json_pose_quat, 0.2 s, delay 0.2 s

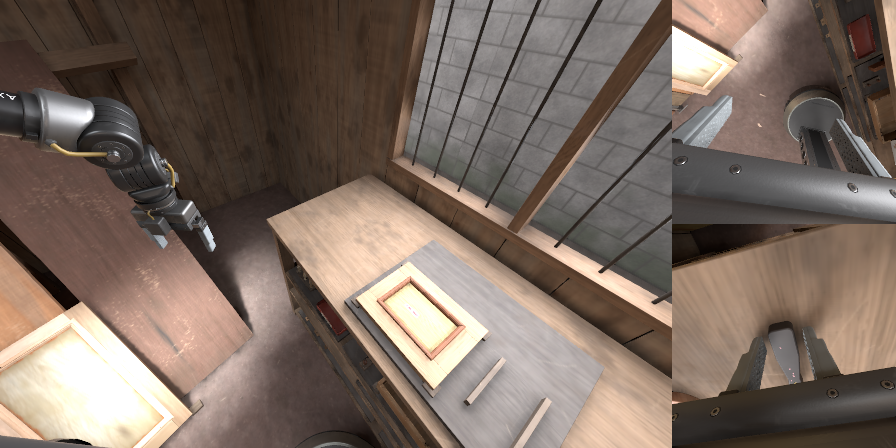R -127 -727 17, 13 10 -99, -65 76 0, 42. L 495 393 301, 0 0 -100, 0 -100 0, 110. Base. Camera 131 6 758, 71 6 -70, 8 -100 0
{"right": {"position": [-0.127, -0.727, 0.017], "rotation": [0.077, -0.347, 0.934, 0.026], "gripper": 0.042}, "left": {"position": [0.495, 0.393, 0.301], "rotation": [0.000, 1.000, 0.000, 0.000], "gripper": 0.110}, "base": [0.000, 0.000, 0.000]}

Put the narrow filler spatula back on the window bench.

{"right": {"position": [-0.127, -0.728, 0.031], "gripper": 0.046}}
